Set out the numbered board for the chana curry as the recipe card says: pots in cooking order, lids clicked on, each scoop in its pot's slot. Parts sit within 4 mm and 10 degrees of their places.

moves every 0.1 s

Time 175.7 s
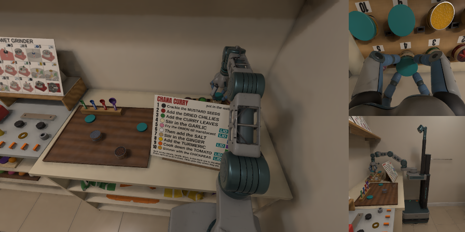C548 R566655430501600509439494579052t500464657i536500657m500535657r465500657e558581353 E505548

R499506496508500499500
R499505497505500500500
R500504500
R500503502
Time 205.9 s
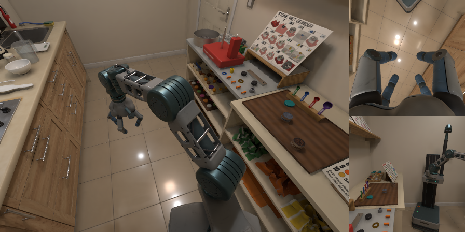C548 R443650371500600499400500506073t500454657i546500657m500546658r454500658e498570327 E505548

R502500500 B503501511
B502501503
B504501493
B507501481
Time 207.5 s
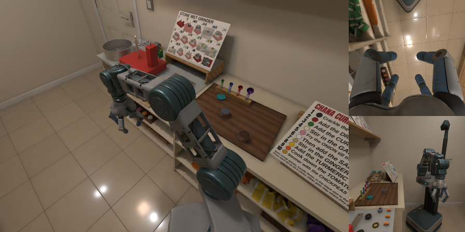C548 R444650372500600500400500507073t500454657i546500657m500546658r454500658e499570327 E505548

R500499500 B527497423
B525497429
B523498438
B520498448
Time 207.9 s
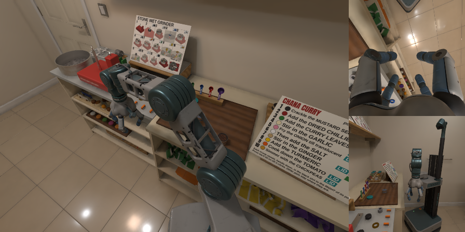C548 R444650372500600500400500507073t500454657i546500657m500546658r454500658e499570327 E505548

R499500498 B516498457
B512498466
R499499498 B509499478
B505499490
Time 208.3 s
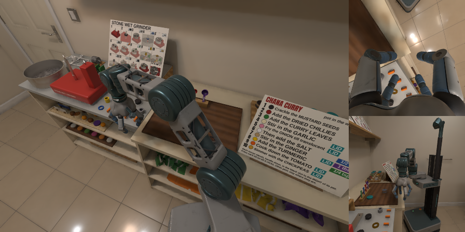C548 R444650372500600500400500507073t500454657i546500657m500546658r454500658e499570328 E505548

R498500499
B500499500
B501499498
B502499496
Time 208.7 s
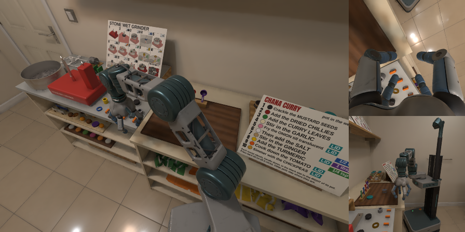C548 R444650372500600500400500507073t500454657i546500657m500546658r454500658e499570327 E505548

R501500500500499500500 B502499494
B502499492
B503499490
B504499489
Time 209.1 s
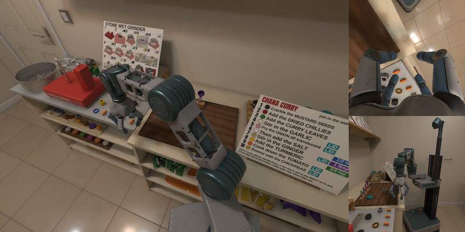C548 R444650372500600500400500506073t500454657i546500657m500546658r454500658e499570327 E505548

B504499489
R500500500 B504499488
B505499487
B506499486
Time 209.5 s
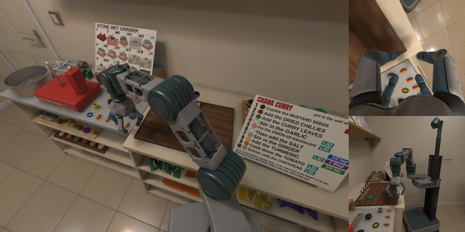C548 R444650372500600500400500506073t500454657i546500657m500546658r454500658e499570327 E505548

B506499486
B506499485
B506499484
B506499484
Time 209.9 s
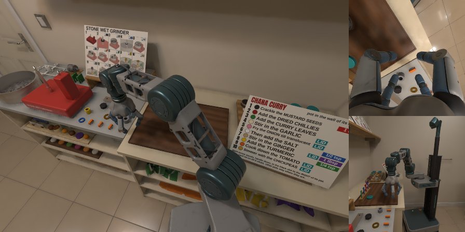C548 R444650372500600500400500506073t500454657i546500657m500546658r454500658e499570327 E505548

B506499483
B506499483
B507499483
B507499483
